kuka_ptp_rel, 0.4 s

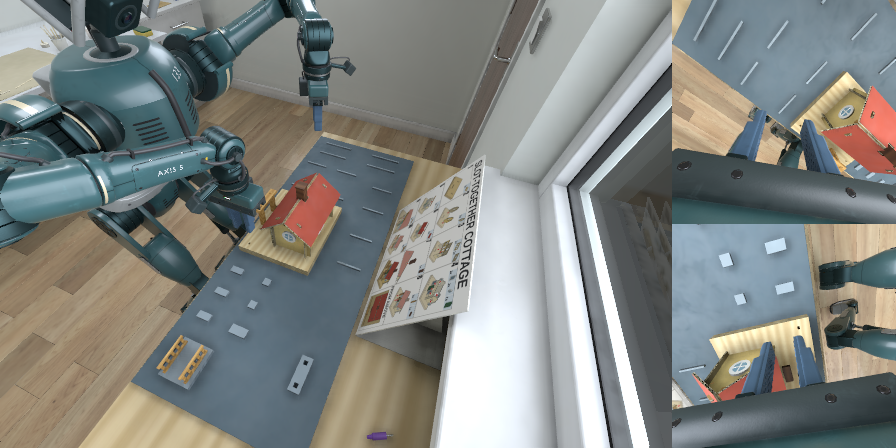R joints 119 36 -114 119 108 -74 -15, 374 -121 147, -1 0 -100, -100 0 1, 24. L joints 131 51 -116 112 -65 87 83, 404 223 231, 2 -1 -100, 47 -88 2, 42. Torso joints 298. Base. Camera 710 -463 679, -21 62 -76, 93 37 5

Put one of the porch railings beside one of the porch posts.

R: PTP_REL {A1 1.33, A2 16.18, A3 -6.06, A4 0.30, A5 -4.71, A6 -2.67, A7 -14.73}
L: PTP_REL {A1 0.05, A2 -0.01, A3 0.03, A4 -0.05, A5 0.06, A6 0.07, A7 -0.03}
